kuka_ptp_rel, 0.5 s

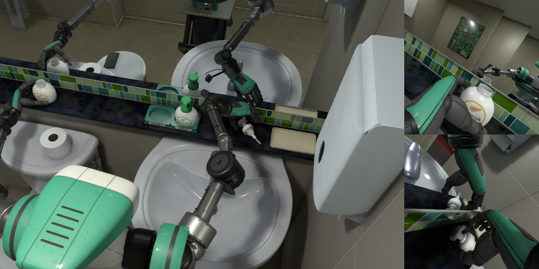R joints 106 21 -122 52 64 -79 81, 685 -329 1056, -2 -33 -94, 65 -73 24, 64, tips 15 7 124, 21 86 125, 4 87 125, -13 86 122, -28 89 109. L joints 42 60 -33 51 -20 23 153, 660 547 1052, 74 -61 -29, -67 -70 -23, 96, tips 15 12 123, 21 -106 124, 4 -107 126, -13 -107 122, -28 -104 102. Torso joints 312. Base. Camera -324 -346 2310, 58 11 -80, 20 -98 1

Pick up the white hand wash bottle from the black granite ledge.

R: PTP_REL {A1 -3.09, A2 0.47, A3 0.08, A4 -0.62, A5 -1.70, A6 2.10, A7 1.75}
R: GRIP(64.4)
L: PTP_REL {A1 2.15, A2 -5.81, A3 2.15, A4 -5.20, A5 -4.90, A6 1.21, A7 -1.07}
SET_torso({t1 6.6})
